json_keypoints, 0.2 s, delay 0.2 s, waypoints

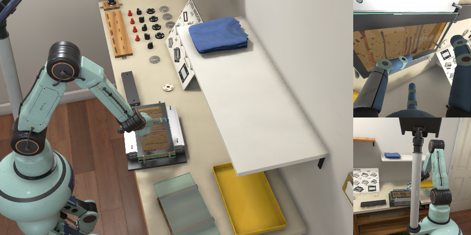R 427 83 133, 29 52 -80, 39 70 60, 99, tips 0 -8 146, 71 41 147, -71 41 147. Base. Camera 296 -1136 1491, 14 67 -73, 97 -24 -3
{"arm": {"points": [391.6, 20.4, 228.9, 403.1, 42.0, 97.1, 450.2, 124.9, 168.8], "thumb": [0.0, -8.3, 146.4], "index": [71.3, 41.4, 146.6], "middle": [-71.0, 41.3, 146.8]}, "base": [0.0, 0.0, 0.000]}

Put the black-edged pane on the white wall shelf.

{"arm": {"points": [413.1, -107.7, 213.5, 424.0, -59.9, 88.9, 440.3, 18.2, 177.0], "middle": [-70.3, 40.2, 147.2]}, "base": [0.0, -0.6, 0.000]}
